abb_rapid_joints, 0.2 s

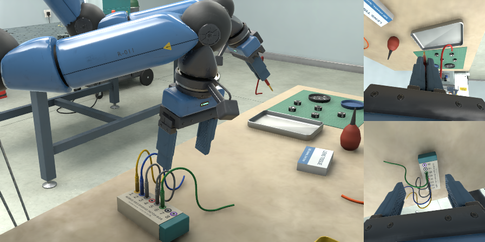R joints -12 29 75 10 -112 -125, 554 -77 173, -16 14 -98, -63 -77 -1, 78. L joints 13 26 76 -13 -67 21, 693 397 198, 52 33 -79, -53 85 0, 7. Torso joints 831. Base. Camera 653 -731 482, -15 92 -36, 99 16 0
T_ROB_R: MoveAbsJ [-12.4,29.1,75.4,10.1,-111.6,-125.1], vmax, fine, tool0;
T_ROB_R: g_MoveTo 77.9;
T_ROB_L: MoveAbsJ [12.7,26.4,76.3,-12.6,-66.9,20.5], vmax, fine, tool0;
T_ROB_L: g_MoveTo 7.0;
Set_torso [830.6];
Set_base [0.0,0.0,0.0];

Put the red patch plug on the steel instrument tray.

T_ROB_R: MoveAbsJ [-12.4,29.2,75.1,10.1,-111.5,-125.1], vmax, fine, tool0;
T_ROB_L: MoveAbsJ [12.8,26.5,76.0,-12.5,-66.8,20.5], vmax, fine, tool0;
T_ROB_L: g_MoveTo 0.0;
Set_base [21.5,25.5,-1.1];
